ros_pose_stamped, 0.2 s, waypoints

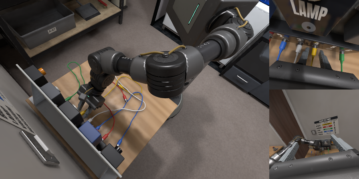R 410 -43 544, 57 82 -7, 81 -58 -8, 110. L 674 341 48, 51 34 -79, 56 -83 0, 34. Base. Camera 592 605 699, -23 -45 -86, -96 23 14
right_pose: {position: {x: 0.4102, y: -0.0430, z: 0.5443}, orientation: {x: -0.662, y: -0.310, z: -0.592, w: 0.339}}
right_gripper: {position: 0.1100}
left_pose: {position: {x: 0.6740, y: 0.3407, z: 0.0476}, orientation: {x: -0.904, y: -0.279, z: -0.309, w: 0.094}}
left_gripper: {position: 0.0344}
base: {forward: 0.0000, left: 0.0000, turn_left: 0.000}

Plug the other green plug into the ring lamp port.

right_pose: {position: {x: 0.4101, y: -0.0431, z: 0.5444}, orientation: {x: -0.662, y: -0.310, z: -0.592, w: 0.339}}
left_pose: {position: {x: 0.6655, y: 0.3352, z: 0.0614}, orientation: {x: -0.904, y: -0.279, z: -0.309, w: 0.094}}
